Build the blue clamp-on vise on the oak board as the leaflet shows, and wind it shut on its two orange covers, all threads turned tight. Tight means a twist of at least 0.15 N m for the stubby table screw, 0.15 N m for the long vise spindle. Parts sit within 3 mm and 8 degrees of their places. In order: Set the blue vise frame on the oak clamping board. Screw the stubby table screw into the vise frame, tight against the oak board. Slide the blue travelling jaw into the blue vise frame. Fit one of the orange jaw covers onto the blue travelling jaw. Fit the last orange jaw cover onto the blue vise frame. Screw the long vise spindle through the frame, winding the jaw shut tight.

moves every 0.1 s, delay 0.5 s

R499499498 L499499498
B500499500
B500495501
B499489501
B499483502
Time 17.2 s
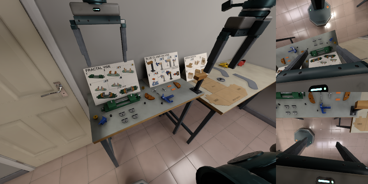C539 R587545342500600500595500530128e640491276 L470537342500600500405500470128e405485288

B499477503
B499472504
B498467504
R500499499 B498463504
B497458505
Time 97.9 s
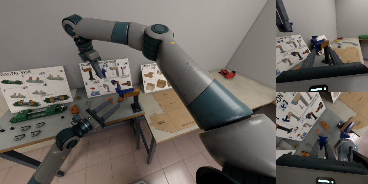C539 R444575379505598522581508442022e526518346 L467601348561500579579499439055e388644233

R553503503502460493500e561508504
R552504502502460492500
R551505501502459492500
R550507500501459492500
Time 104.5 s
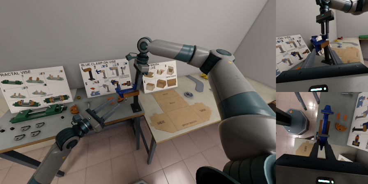C539 R498595377483598494467500595022e589541352 L467601348561500579579500439055e387644233

R482499493 L486514524504504545500
R482499493 L485514523503506545500
R482499493 L485514523502508545500
R486499495 L485514523501511545500
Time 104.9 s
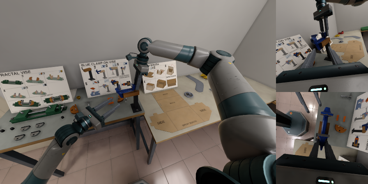C539 R496596376480598493467500595022e588542352 L466603352559512580577521440057e382639240

R490499496 L486513523500513544500
R494499498 L486513523498515544500
R497499498500500500524 L486512522497517542503
L485512521495520541500
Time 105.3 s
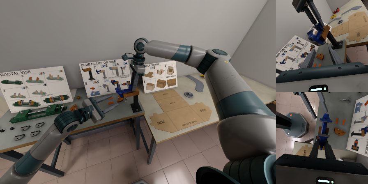C539 R490595374479598493467500595022e584541353 L461608361550537578554557438058e373623257

L485512521494522540500
R500499499 L485511520493524539500
R500498499 L485511520492525538500
R502493499 L485510520490527536500
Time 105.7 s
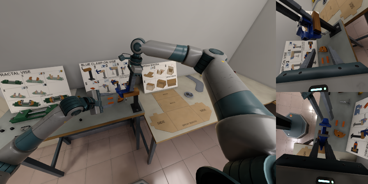C539 R487595373479598493467500595033e582540354 L457613369538560570509573433060e369605273

R504485500 L485510520489528534500
R508472501500500501500 L485509520487529532500
R514462502500500502500 L486509519486529530500
R526463503499501505500 L487507517486527527500
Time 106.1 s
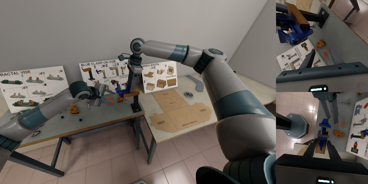C539 R487595373480598493467500595046e582540354 L452617376523579557460561432061e372587287

R539471504497501508500e540497487 L488506515486525523500
R553483505496501512500 L491504511489520517500
R560492506495501514500 L494502508492515512500
R556498505495501513500 L496501504495509507500
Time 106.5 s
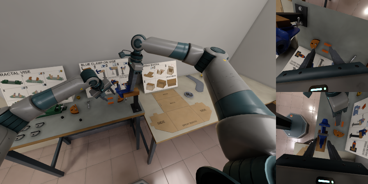C539 R489588373479597493467500595046e584537353 L447621383507591540422530445061e380573299

R545499503496500511500
R527499501 L498500500499502502500
R512499499499500503500
hold
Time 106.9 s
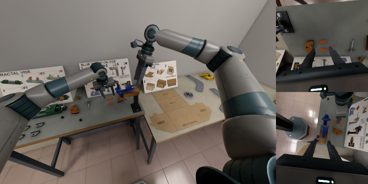C539 R504581376468594490469500595046e600539347 L443623387494596527407504464061e390565306

hold
hold
hold
L500506498
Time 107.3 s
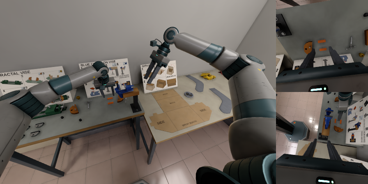C539 R515581377458590486469500595046e612544341 L442623388492597524405500468061e391564308

L499514498
L499529498
L499540498
L499544498
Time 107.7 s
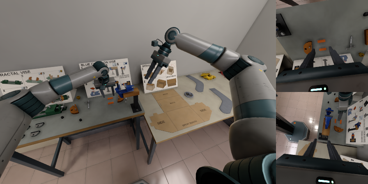C539 R516581377458590486469500595046e613544341 L442623388492597524405500468061e392564308

R499499499 L499540499
L499529499
L499518498
L500508498
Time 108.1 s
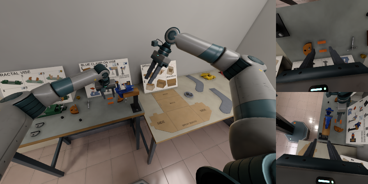C539 R516581377458590486469500595046e613544341 L442631388492597524405500468061e392568307

hold
hold
L499499499500500500482
hold
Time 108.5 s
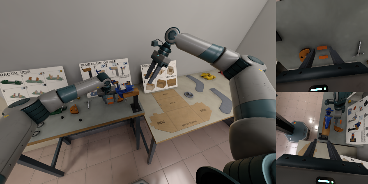C539 R516581377458590486469500595046e612544341 L442643388491597524405500468061e392574306

hold
hold
L500498498
L500494498500500500497
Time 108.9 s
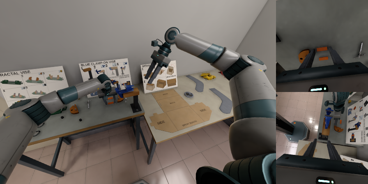C539 R516581377458590486469500595046e612544341 L442643388492597524405500468060e392575306

L500486498
L499472499
L500459499
L499457499
L499464498
L499478498
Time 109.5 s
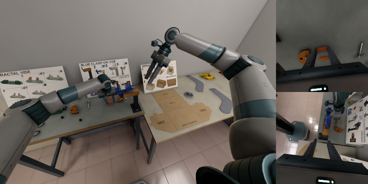C539 R516581377458590486469500595046e612544341 L442643388491597524405500468046e392574307

hold
L500496499
hold
hold
